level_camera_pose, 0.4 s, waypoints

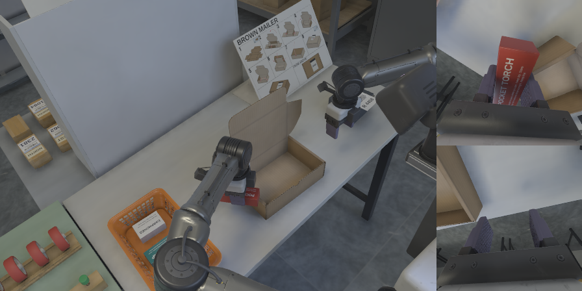R 281 821 818, 0 100 0, 80 0 60, 62. L -40 840 606, 0 100 0, 24 0 97, 40. Base. Camera 1743, -9 72 69, 99 12 0
R570705454500600500580500560062 L490710402500600500524500597040 B500500500

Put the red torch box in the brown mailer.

L509710420500600500563500577024
